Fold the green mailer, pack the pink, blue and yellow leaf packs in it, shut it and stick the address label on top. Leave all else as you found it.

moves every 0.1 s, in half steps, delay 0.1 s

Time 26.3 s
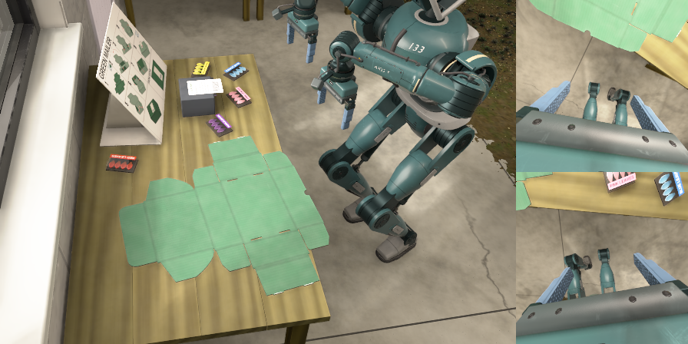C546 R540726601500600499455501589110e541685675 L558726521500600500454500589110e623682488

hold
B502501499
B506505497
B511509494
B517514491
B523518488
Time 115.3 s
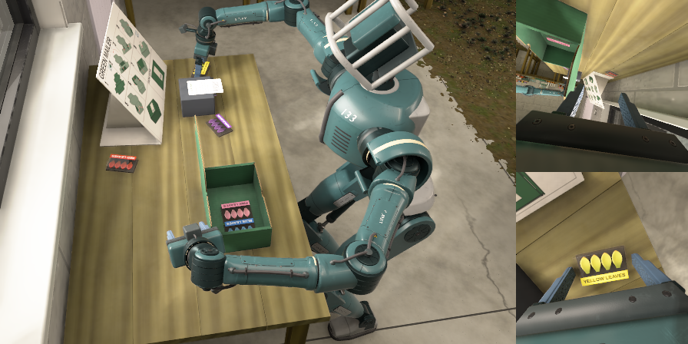C546 R455775642483598503516500599103e539715644 L464731425470553579406500465063e554711389

hold
hold
hold
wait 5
R500498500
R500492500
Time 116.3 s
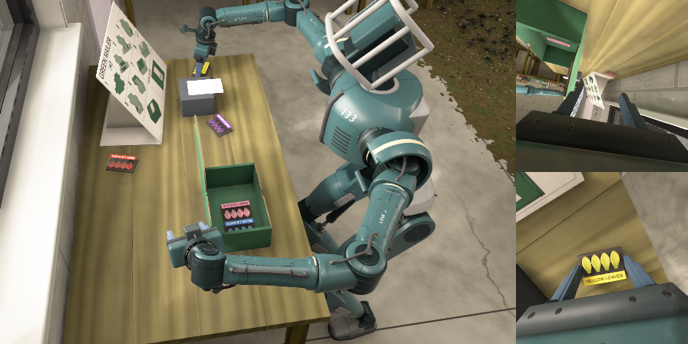C546 R455775642483598503516500599075e539715644 L464731425470553579406500465063e554711389

R500482500
R500468500
R500458500
R500470500
hold
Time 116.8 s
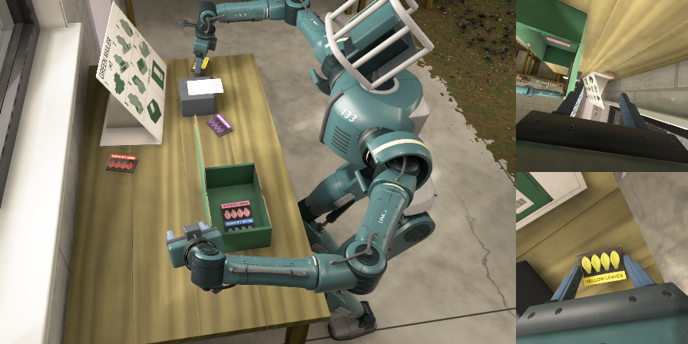C546 R455768642483598503516500599075e539714644 L464731425470553579406500465063e554711389

hold
hold
R500480488500502500500
R501458474500506498500
R503436456500508498500
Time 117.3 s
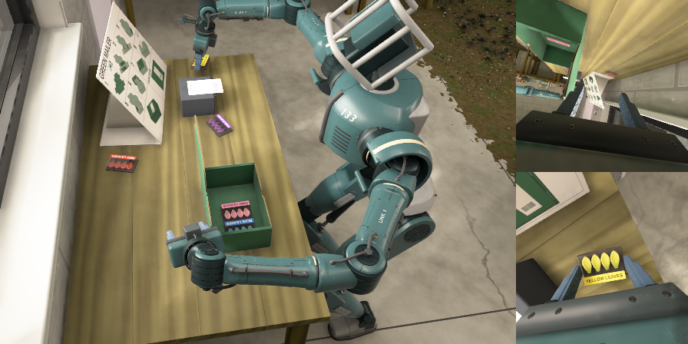C546 R455764640483598503517500599075e539714644 L464731425470553579406500465063e554711389

R504426442500512498500
R510436430498516498500
R515454415498518498500e490480492
R519476403498522498500
R523490397498524498500
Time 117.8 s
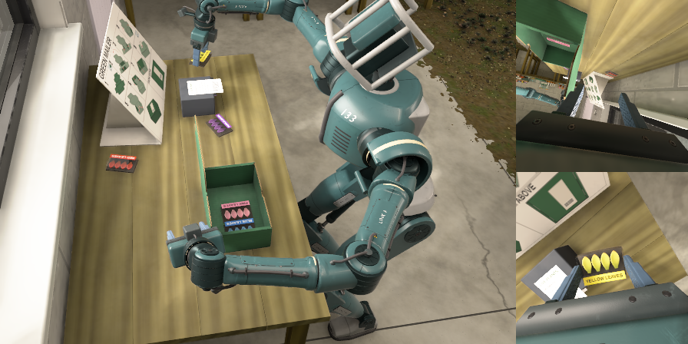C546 R458749622485599504530501595075e536710643 L464731425470553579406500465063e554711389

R525500393496524496500
R525500391496526496500
R525500391496526498500
R525500393496526498500e461478473
R525500393496526498500e457468465
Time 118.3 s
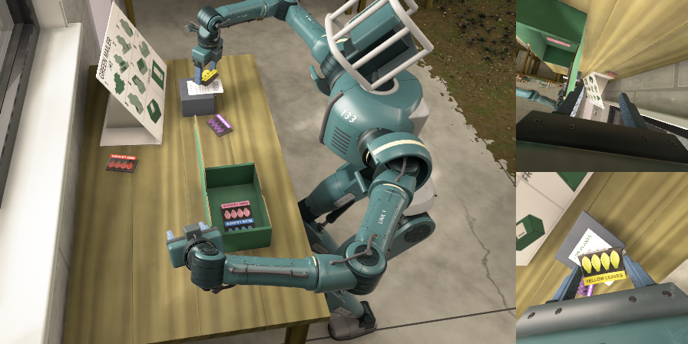C546 R464748593488599505552502586075e528706638 L464731425470553579406500465063e554711389

R525498391496526498500
R527498391496524496500
R527500393496524496500
R525500393496526498500
R525500391496526498500
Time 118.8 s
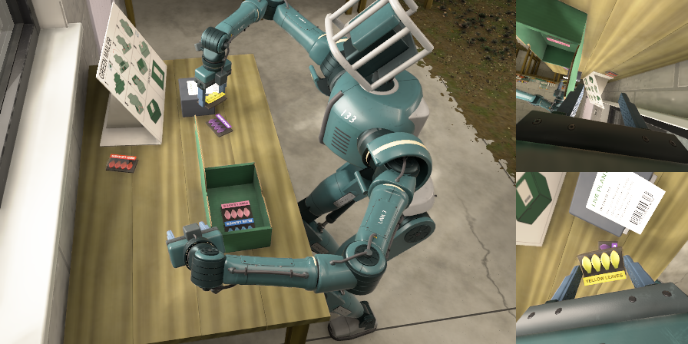C546 R471748564492600505570502571075e515699627 L464731425470553579406500465063e554711389

R525500393496526498500e452472428
R525498393498526498500e453472421
R525498393496526498500e457476417
R525500393496524498500e463480415
R525500393496524498500e469482411
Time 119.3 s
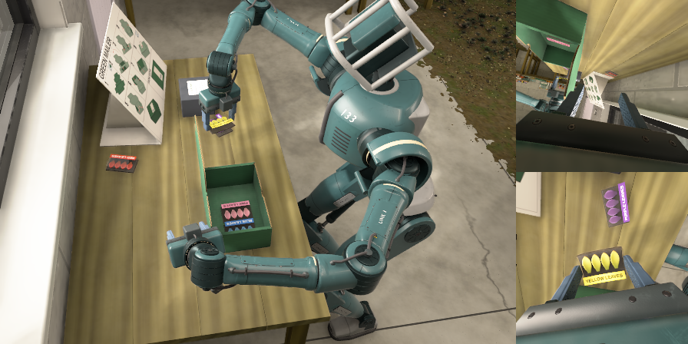C546 R478748534496600504585502552075e502692607 L464731425470553579406500465063e554711389

R525498393496526498500e473486409
R525498393496526498500e479488407
R525500393496524498500e485490404
R525500393496524496500e491494404
R523504397496524498500
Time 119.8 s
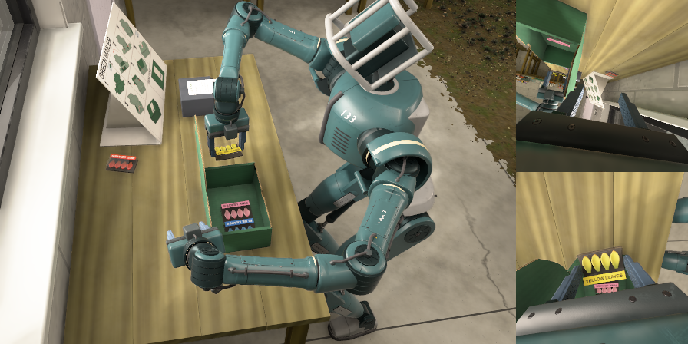C546 R485748505499600502595501531075e495688581 L464731425470553579406500465063e554711389

R517524419496518498500
R512544448498512500500
R505566476
R504582492
R502586500
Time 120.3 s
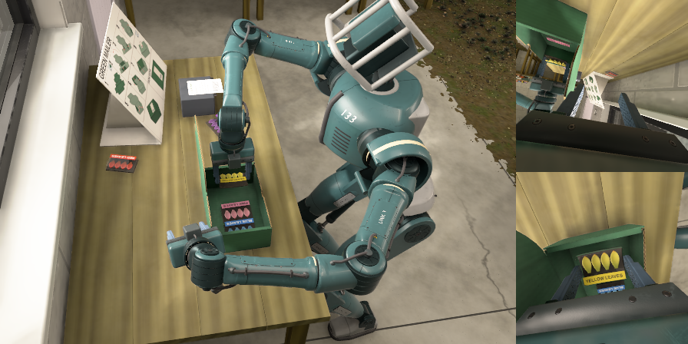C546 R488759489500600501598500519075e494692563 L464731425470553579406500465063e554711389

R500578502
R500554502
R500530500498500500519
R500512500
hold
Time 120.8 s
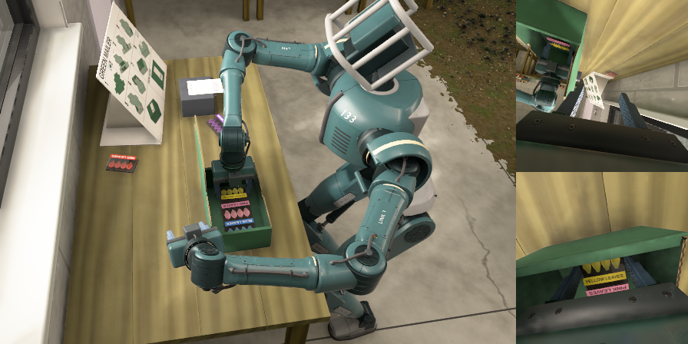C546 R488774490500600500598500519081e491700562 L464731425470553579406500465063e554711389

hold
hold
hold
R500512500500500500504 L522500499500504500500
R500522500 L544500499500508500500
R500518500 L550500504500512500500
